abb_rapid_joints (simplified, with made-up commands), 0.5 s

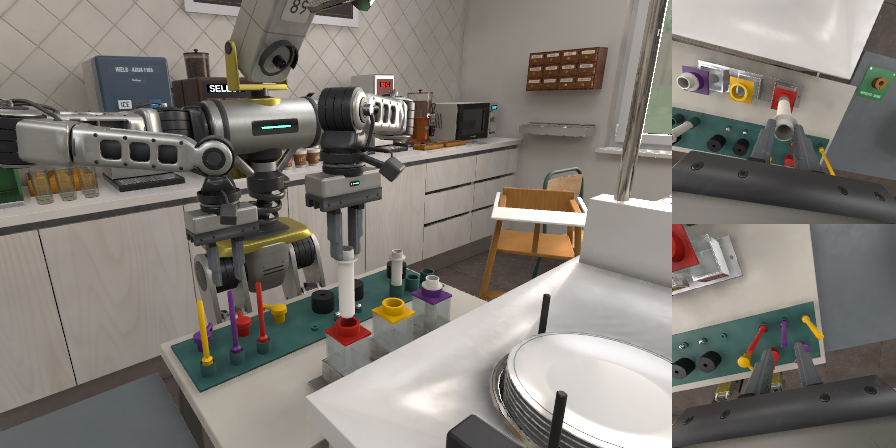R joints 100 64 -106 132 -91 82 -113, 325 -226 982, 0 0 -100, 1 -100 0, 30. L joints 93 -11 -85 51 89 -96 63, 493 -94 1050, 0 0 -100, 2 -100 0, 25. Torso joints 459. Base. Camera 977 -457 1279, -78 56 -30, 59 81 -2
T_ROB_R: MoveAbsJ [99.8,63.9,-106.0,131.7,-91.3,81.8,-113.5], v10, fine, tool0;
T_ROB_R: g_MoveTo 29.6;
T_ROB_L: MoveAbsJ [93.1,-10.6,-84.5,50.8,89.2,-95.7,62.5], v10, fine, tool0;
T_ROB_L: g_MoveTo 24.5;
Set_torso [458.9];
Set_base [0.0,0.0,0.0];

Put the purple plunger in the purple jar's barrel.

T_ROB_R: MoveAbsJ [96.8,63.4,-108.6,131.1,-95.7,78.6,-113.3], v40, fine, tool0;
T_ROB_L: MoveAbsJ [91.8,-10.2,-85.1,51.3,88.4,-94.6,62.5], v20, fine, tool0;
T_ROB_L: g_MoveTo 20.5;
